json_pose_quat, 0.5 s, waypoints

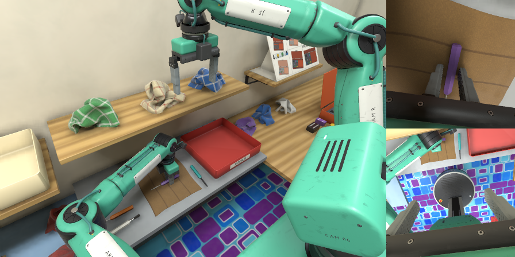R 500 -39 1346, 0 0 -100, 0 -100 0, 110. L 620 15 854, -1 0 -100, -100 2 1, 26. Base. Camera 65 281 1605, 64 -46 -61, -59 -81 -1
{"right": {"position": [0.500, -0.039, 1.346], "rotation": [0.001, 1.000, 0.000, -0.001], "gripper": 0.110}, "left": {"position": [0.620, 0.015, 0.854], "rotation": [0.005, 0.700, -0.714, -0.005], "gripper": 0.026}, "base": [0.000, 0.000, 0.000]}

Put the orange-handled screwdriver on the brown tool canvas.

{"right": {"position": [0.500, -0.038, 1.346]}, "left": {"position": [0.598, 0.199, 0.881], "rotation": [0.006, 0.696, -0.718, -0.002], "gripper": 0.032}}
